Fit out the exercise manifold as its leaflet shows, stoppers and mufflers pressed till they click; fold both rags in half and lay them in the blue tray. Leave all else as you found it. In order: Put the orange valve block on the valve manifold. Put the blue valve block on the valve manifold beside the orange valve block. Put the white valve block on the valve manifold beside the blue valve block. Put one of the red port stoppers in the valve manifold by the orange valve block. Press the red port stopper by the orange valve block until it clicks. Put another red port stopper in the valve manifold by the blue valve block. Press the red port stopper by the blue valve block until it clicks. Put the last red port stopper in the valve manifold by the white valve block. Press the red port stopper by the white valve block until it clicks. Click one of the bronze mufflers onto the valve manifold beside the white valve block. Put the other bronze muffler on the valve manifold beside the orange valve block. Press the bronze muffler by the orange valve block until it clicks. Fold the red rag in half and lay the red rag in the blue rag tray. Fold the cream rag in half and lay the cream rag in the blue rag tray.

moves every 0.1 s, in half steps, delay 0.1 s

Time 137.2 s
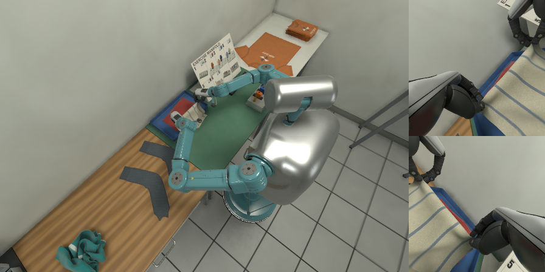C561 R488738447473595513414470542000t516541622i521555625m504552624e591693458 L456738406480595523562531428000t516459622i521445624m504446624e476700303

R457544537507498515500e486530479 L457540535513500509500
R459542537507498515500e484532477 L459538533511500509500
R457540537507500515500e480530474 L459536535511500511500
R459538535507500513500e474526472 L459536535509500509500
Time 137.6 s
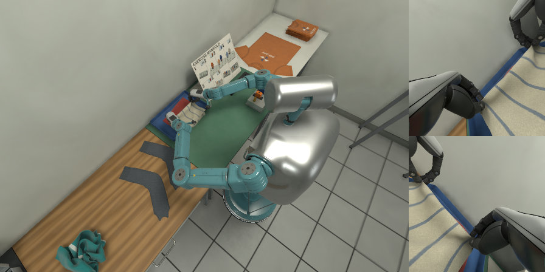C561 R478747455464592517418460540000t516541622i521555625m504552624e587699453 L446747413473591531559541430000t516459622i521444624m504446624e479705308

R461534533505500508500 L461532533508500505500
R464532531 L464528529
R466532529502500504500 L466528527504498502500
R472526526 L470522526
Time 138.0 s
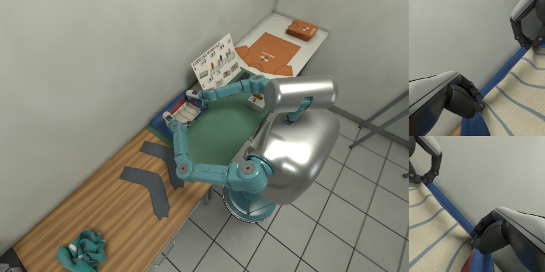C561 R469754461459589519420455539000t516541622i521555625m504552624e580703447 L438754420470589535558546432000t516459622i521444624m504446624e483708316

R478520520 L476518520
R487510513 L487508511
hold
L500500500
